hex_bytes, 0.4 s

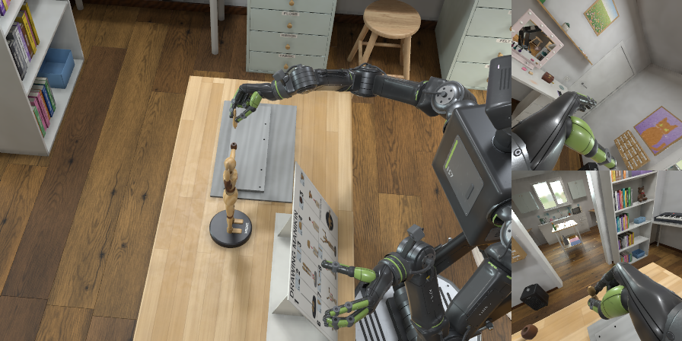R -23 1307 1210, -55 64 -53, -71 -2 71, 0, tips 15 35 124, 16 56 125, 7 45 63, -10 42 56, -22 42 51. L 176 1113 566, -100 -2 2, 2 9 100, 96, tips 15 12 123, 21 -106 124, 4 -106 125, -13 -107 122, -28 -104 102. Base. Camera 1599, 2 79 61, 100 -3 0

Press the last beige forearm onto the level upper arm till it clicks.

B3C6048017F37E47FEFFF800800800800800800800800800800800800800800800800800800800800800000800800800800800800800800800800800800800800800800800800
